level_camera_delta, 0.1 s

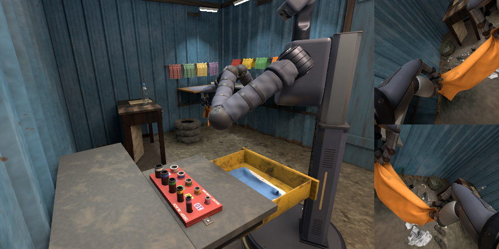R 179 227 1244, -17 98 9, -94 -19 27, 0, tips 16 30 123, 23 44 124, 5 42 123, -10 42 56, -22 41 51. L 102 226 1072, -16 98 8, 78 17 -60, 0, tips 17 -40 123, 25 -53 125, 5 -53 124, -10 -43 56, -22 -42 51. Base. Camera 1207, -2 29 96, 100 5 0

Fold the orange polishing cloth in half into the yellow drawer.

R498501501500500500500t501516495i497493496m500495497r501500500l500500500 L498501501500500500500t500482492i496510496m500507496r500500500l500500500 B471500500
